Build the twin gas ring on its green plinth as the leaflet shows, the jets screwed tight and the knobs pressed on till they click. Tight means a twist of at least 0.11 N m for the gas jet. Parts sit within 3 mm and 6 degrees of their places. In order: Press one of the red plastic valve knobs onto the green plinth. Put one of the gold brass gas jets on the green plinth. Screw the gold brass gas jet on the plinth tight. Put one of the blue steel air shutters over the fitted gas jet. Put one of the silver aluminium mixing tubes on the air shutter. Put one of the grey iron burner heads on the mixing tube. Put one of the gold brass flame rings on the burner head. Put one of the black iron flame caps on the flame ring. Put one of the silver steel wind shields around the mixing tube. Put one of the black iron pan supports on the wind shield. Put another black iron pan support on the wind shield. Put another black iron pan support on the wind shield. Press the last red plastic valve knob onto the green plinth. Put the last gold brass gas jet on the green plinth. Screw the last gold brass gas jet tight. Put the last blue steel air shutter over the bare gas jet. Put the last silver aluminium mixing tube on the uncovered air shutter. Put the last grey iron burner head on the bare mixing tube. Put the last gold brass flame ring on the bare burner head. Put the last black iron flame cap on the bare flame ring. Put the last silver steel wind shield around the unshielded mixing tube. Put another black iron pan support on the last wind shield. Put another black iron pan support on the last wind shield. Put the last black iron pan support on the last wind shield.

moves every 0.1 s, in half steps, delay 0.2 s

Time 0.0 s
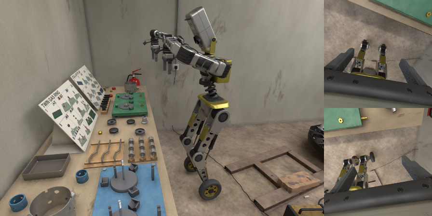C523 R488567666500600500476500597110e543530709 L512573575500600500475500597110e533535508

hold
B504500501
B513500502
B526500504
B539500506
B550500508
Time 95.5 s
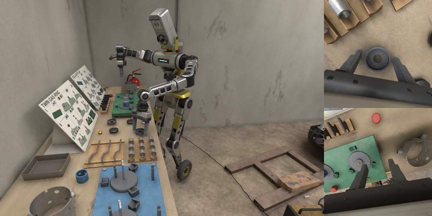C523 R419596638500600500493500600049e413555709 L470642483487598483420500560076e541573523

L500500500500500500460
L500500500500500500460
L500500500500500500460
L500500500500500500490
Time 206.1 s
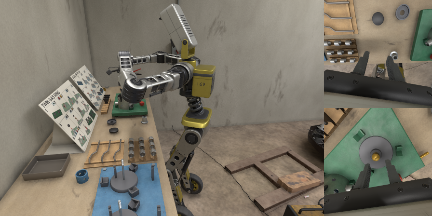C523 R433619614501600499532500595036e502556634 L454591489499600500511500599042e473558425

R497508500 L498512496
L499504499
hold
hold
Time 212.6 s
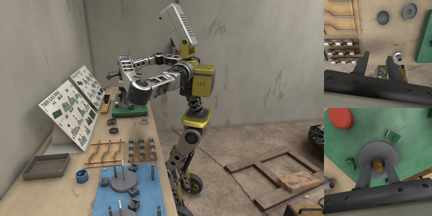C523 R431629614500600500488500401033e500558630 L454596486500600500510500599042e479559420

R500500500500394500500
R500500500500392500500
R500500500500392500500
R500500500500392500500
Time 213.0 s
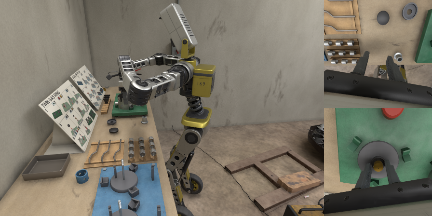C523 R431629614500600500562500422033e500560631 L454596486500600500510500599042e479559420

R500500500500392500500
R500500500499392499500
R500500500499392499500
R500500500500392500500
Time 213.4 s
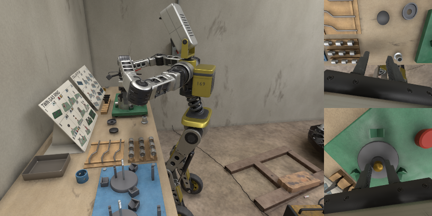C523 R431629614500600500600500491033e500561631 L454596486500600500510500599042e479559420

R500500500500392500500
R500500500500392500500e500496500
R500500500500392500500
R499500499500392500500
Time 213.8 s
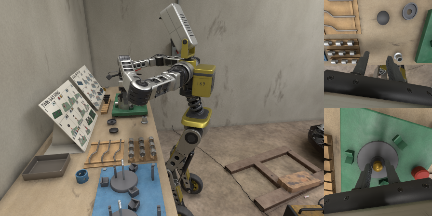C523 R431629614500600500576500565033e500562631 L454596486500600500510500599042e479559420

R500502500500398500500
R500502500500424500500
R500502500500454500500
R500500500500478500500
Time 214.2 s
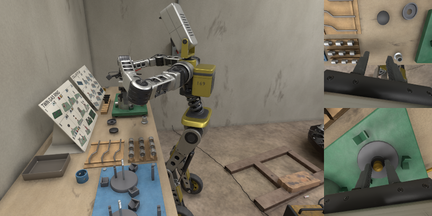C523 R431629614500600500510500599033e500562631 L454596486500600500510500599042e479559420

R500500500
hold
hold
R500500500500502500467
hold
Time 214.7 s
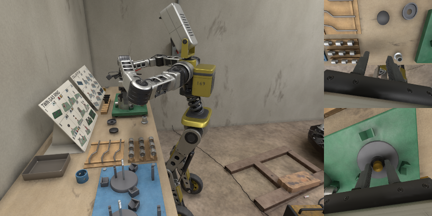C523 R431629614500600500496500600033e500562631 L454596486500600500510500599042e479559420

hold
hold
R500500500500524500500
R500500500500566500500
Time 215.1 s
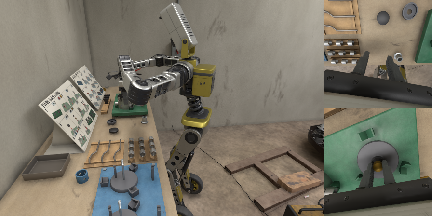C523 R431629614500600500496500600021e500562631 L454596486500600500510500599042e479559420

R500500500500596500500
R499500501500606500500
R499500501500608500500
R499500501500608500500
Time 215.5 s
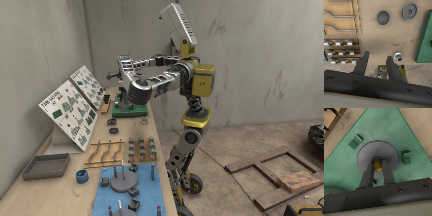C523 R431629614500600500546500589021e500562631 L454596486500600500510500599042e479559420

R500500500500608500500e500492500
R500500500500608500500
R500500500500608500500
R499500501500608500500
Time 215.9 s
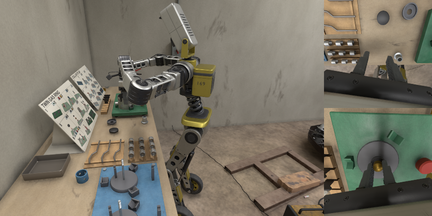C523 R431629614500600500592500538021e500561631 L454596486500600500510500599042e479559420

R499500501500608500500
R499500501500608500500
R500498500500608500500e499490499 Le500502500
R500498500500608500500
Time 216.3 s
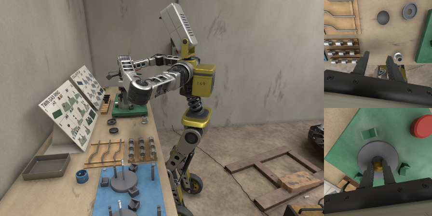C523 R431629614500600500587500451021e500561631 L454596486500600500510500599042e479559420

R500498500500608500500
R500498500500608500500
R500498500500608500500
R500498500500608500500
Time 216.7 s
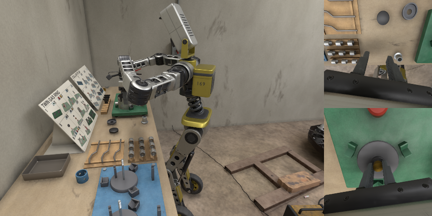C523 R431629614500600500526500403021e500559631 L454596486500600500510500599042e479559420

R500498500500608500500
R500498500500608500500
R500498500500608500500e500486497
R500498500500608500500
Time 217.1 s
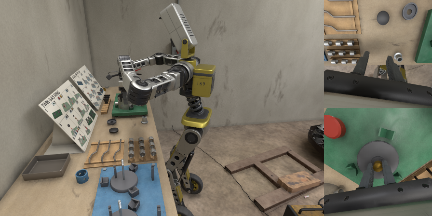C523 R431629614500600500449500414021e500559631 L454596486500600500510500599042e479559420

R500498500500608500500
R500498500500608500500
R500498500500608500500
R500498500500608500500
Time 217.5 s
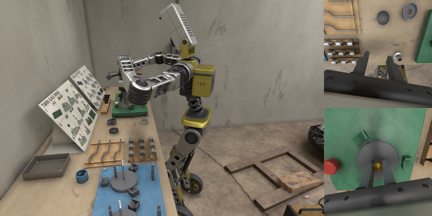C523 R431629614500600500403500477021e499557630 L454596486500600500510500599042e479559420

R500498500500608500500
R500498500500608500500
R500498500500592500500
R500498500500562500500
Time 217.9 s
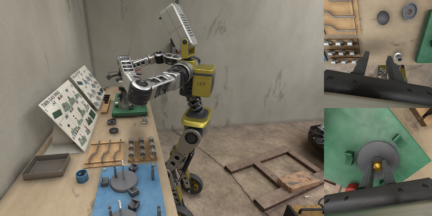C523 R431629614500600500416500554021e499556630 L454596486500600500510500599042e479559420

R500498500500532500515
R500498500500512500512
hold
hold
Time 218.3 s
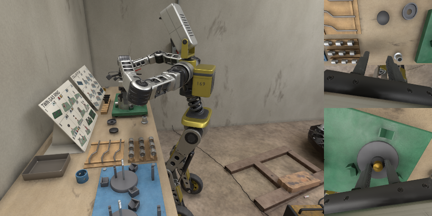C523 R431629614500600500443500582036e499555629 L454596486500600500510500599042e479559420

R500500500500476500500
R500500500500434500500
R501500501500404500500
R501502501500394500500
